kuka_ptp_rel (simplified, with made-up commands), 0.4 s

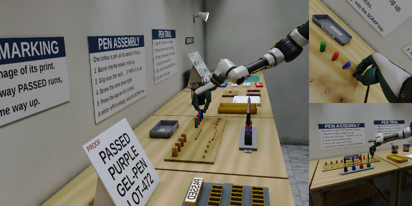R joints -1 45 69 15 -45 53, 383 -649 52, 3 -4 -100, 63 -77 5, 5, tips 15 36 124, 24 56 126, 6 57 125, -10 40 64, -21 39 58. Torso joints 457. Base. Camera 1478 355 394, -62 -76 -20, -77 64 -5

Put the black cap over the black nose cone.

PTP_REL {A1 -2.13, A2 2.57, A3 3.98, A4 1.67, A5 -2.24, A6 1.81}
GRIP(0.0)
SET_thumb({thumb_x 0.0, thumb_y 1.1, thumb_z -0.8})
SET_ring({ring_x 0.1, ring_y -0.1, ring_z -3.1})
SET_little({little_x 0.6, little_y 0.1, little_z -1.4})
